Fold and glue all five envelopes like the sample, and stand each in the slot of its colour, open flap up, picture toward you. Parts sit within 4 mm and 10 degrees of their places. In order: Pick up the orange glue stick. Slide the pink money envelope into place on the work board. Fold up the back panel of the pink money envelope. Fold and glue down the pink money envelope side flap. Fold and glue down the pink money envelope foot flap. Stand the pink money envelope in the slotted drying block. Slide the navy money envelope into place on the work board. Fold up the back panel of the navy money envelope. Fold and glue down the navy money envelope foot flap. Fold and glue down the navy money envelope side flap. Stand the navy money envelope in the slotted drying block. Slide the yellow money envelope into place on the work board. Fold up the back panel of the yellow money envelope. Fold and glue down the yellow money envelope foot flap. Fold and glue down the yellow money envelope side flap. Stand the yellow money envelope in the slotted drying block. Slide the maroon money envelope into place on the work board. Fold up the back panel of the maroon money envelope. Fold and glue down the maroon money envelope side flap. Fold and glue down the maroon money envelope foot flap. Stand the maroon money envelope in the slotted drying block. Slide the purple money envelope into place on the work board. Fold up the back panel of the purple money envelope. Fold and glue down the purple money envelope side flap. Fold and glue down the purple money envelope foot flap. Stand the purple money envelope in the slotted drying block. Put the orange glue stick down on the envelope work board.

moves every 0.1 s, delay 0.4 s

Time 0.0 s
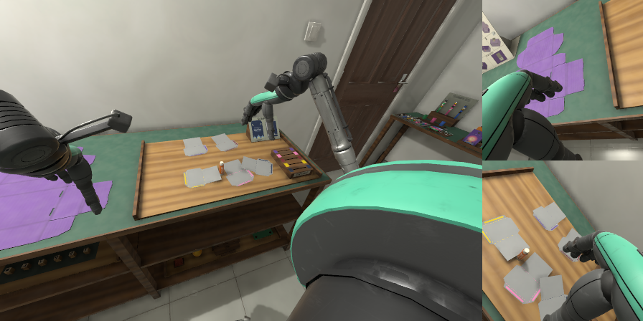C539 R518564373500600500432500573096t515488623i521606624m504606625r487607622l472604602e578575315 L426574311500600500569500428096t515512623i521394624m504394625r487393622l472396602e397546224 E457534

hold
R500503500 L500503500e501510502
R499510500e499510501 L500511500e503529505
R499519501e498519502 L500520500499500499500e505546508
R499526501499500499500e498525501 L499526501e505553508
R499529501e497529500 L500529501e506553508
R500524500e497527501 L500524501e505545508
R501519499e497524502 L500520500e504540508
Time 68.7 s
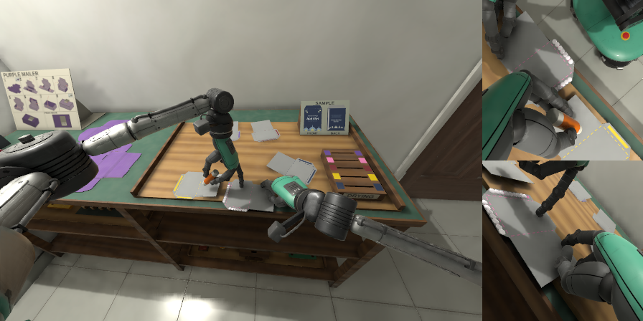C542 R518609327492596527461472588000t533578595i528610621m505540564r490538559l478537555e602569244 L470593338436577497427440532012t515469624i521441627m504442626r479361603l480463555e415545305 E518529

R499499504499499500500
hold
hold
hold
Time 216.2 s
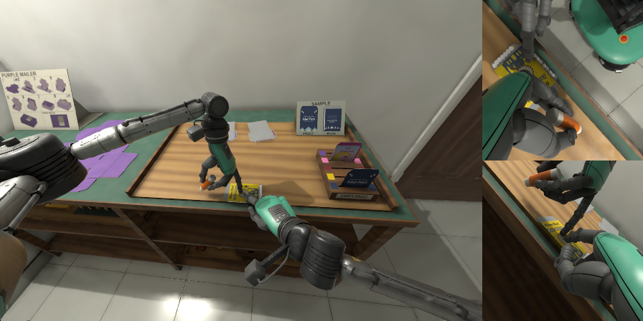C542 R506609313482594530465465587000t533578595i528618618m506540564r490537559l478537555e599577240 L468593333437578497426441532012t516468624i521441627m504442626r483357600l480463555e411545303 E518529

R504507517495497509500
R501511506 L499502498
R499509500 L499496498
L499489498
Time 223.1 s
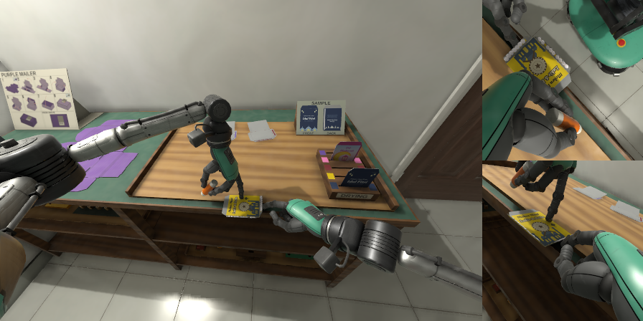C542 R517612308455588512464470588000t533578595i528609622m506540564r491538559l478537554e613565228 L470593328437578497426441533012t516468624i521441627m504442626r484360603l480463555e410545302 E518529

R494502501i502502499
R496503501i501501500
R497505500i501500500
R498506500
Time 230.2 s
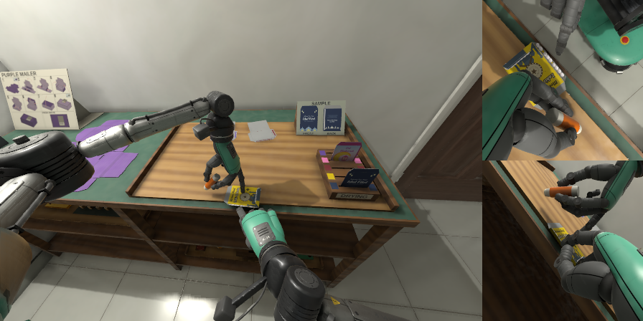C542 R500608304500591541466461586000t533578595i529610622m506540564r491538559l478537554e591586239 L471593333437578497426441533012t516468624i521441627m504442626r483361604l480463555e413545304 E518529

R497509503
R499511504
R501510505
R502506506
R501500506
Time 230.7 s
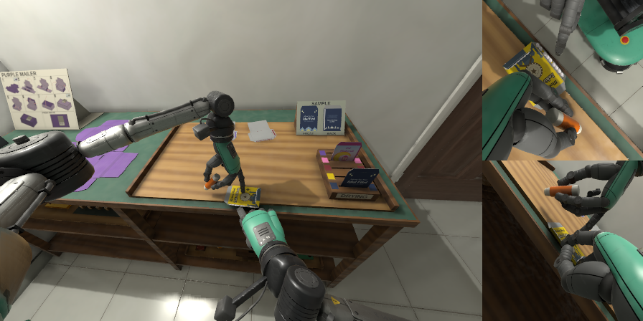C542 R500609304500591541466461586000t533578595i529610622m506540564r491538559l478537554e590586238 L471593333437578497426441533012t516468624i521441627m504442626r483361604l480463555e413545304 E518529

R501496506
R501495505
R501495505
R501496505i500501499
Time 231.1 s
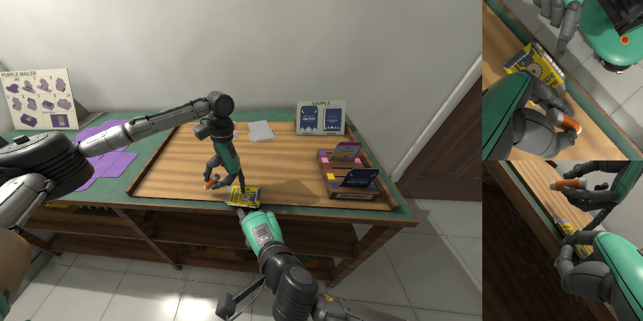C542 R500613306500591541466461586000t533578595i529610622m506540564r491538559l478537554e590587238 L471593333437578497426441533012t516468624i521441627m504442626r483361604l480463555e413545304 E518529

R501497506
R501498507
R502499507
R502501506i499502499
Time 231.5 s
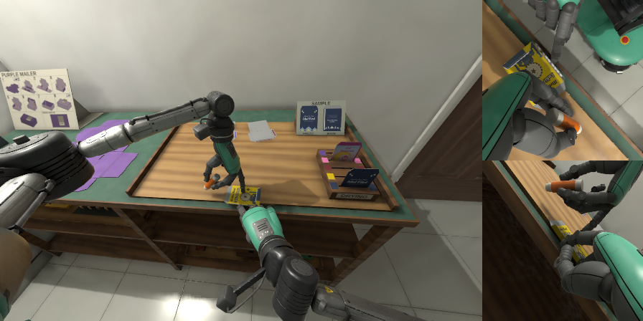C542 R500611308500591541466461586000t533578595i529608622m506540564r491538559l478537554e590586239 L471593333437578497426441533012t516468624i521441627m504442626r483360603l480463555e413545304 E518529

R501504505
R500505504
R500506502
R500506501i500499501
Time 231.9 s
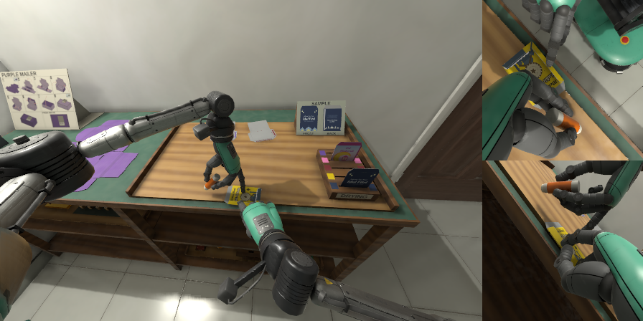C542 R501610311500591541466461586000t533578595i529610621m506540564r491538559l478537554e590586240 L471593333437578497426441533012t516468624i521441627m504442626r482360603l480463555e413545304 E518529

R500505500i500499501
hold
R500503501499500499500i501497502 Lr498501501
Ri501496502
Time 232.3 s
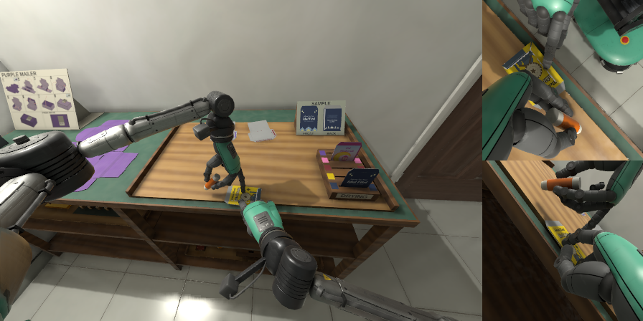C542 R501611312499591541466461586000t533578595i528611620m506540564r491538559l478537554e589586240 L471593333437578497426441533012t516468624i521441627m504442626r482360603l480463555e413545304 E518529

Ri501495502
Ri502497501
R500502501i502496501
R499495501i502495502e500495506
R500488501498500500500
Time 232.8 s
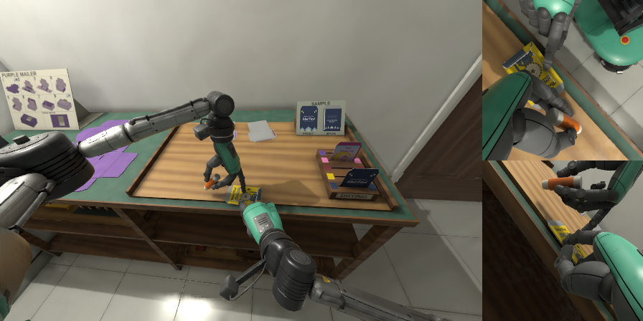C542 R501612312499591542466460585000t533578595i528612621m506540564r491538559l478537554e589586240 L471593333437578497426441533012t516468624i521441627m504442626r482359602l480463555e413545304 E518529

R507489503496499506500i501495502
R515496505493499512500i499500500
R519500508491500515500i499502499
R518501510491499515500
R514502513492499515500
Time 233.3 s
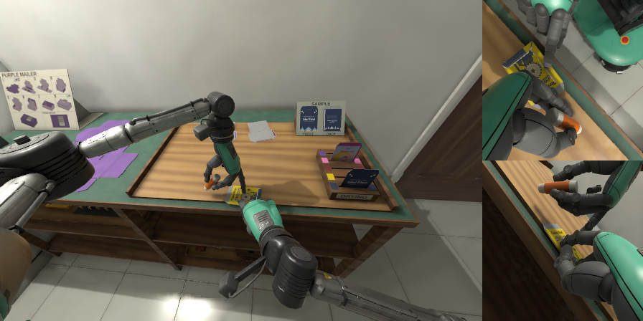C542 R501609312498591541466461586000t533578595i530608622m506540564r491538559l478537554e590585241 L471593333437578497426441533012t516468624i521441627m504442626r482359602l480463555e414545304 E518529

R510502517492500516500
R508503518492500516500
R508504518493499514500
R505509511496499509500
